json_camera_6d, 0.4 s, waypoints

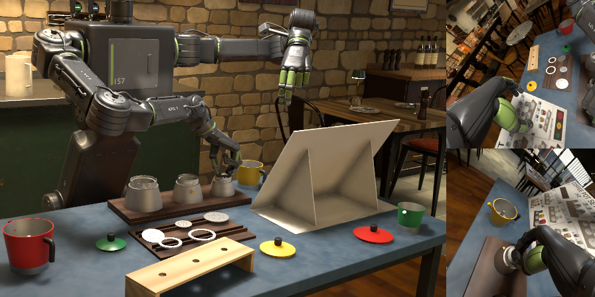R 3 67 1630, -3 96 27, 95 -6 30, 15, tips 15 31 124, 23 61 125, 6 62 125, -10 40 65, -21 39 58. L 169 -136 1473, -6 96 26, 20 -25 95, 63, tips 15 -7 125, 24 -86 125, 7 -86 125, -10 -40 66, -22 -39 60. Base. Camera 567, 6 -96 -26
{"right": {"position": [0.003, 0.067, 1.630], "rotation": [-0.300, -0.262, 0.917, 0.954, -0.057, 0.296], "gripper": 0.015, "thumb": [0.015, 0.031, 0.124], "index": [0.023, 0.061, 0.125], "middle": [0.006, 0.062, 0.125], "ring": [-0.010, 0.040, 0.065], "little": [-0.021, 0.039, 0.058]}, "left": {"position": [0.169, -0.136, 1.473], "rotation": [-0.978, -0.114, 0.177, 0.200, -0.245, 0.949], "gripper": 0.063, "thumb": [0.015, -0.007, 0.125], "index": [0.024, -0.086, 0.125], "middle": [0.007, -0.086, 0.125], "ring": [-0.010, -0.040, 0.066], "little": [-0.022, -0.039, 0.060]}, "base": [0.000, 0.000, 0.000]}

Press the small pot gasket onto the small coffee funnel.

{"right": {"position": [0.002, 0.065, 1.630], "rotation": [-0.300, -0.261, 0.917, 0.954, -0.058, 0.295], "gripper": 0.029, "thumb": [0.015, 0.020, 0.125], "index": [0.023, 0.072, 0.125], "middle": [0.006, 0.072, 0.125], "ring": [-0.010, 0.040, 0.066], "little": [-0.021, 0.039, 0.060]}, "left": {"position": [0.169, -0.136, 1.473], "rotation": [-0.978, -0.115, 0.177, 0.200, -0.245, 0.948], "gripper": 0.063, "thumb": [0.015, -0.007, 0.125], "index": [0.024, -0.086, 0.125], "middle": [0.007, -0.086, 0.125], "ring": [-0.010, -0.040, 0.066], "little": [-0.021, -0.040, 0.059]}, "base": [0.000, 0.000, 0.000]}
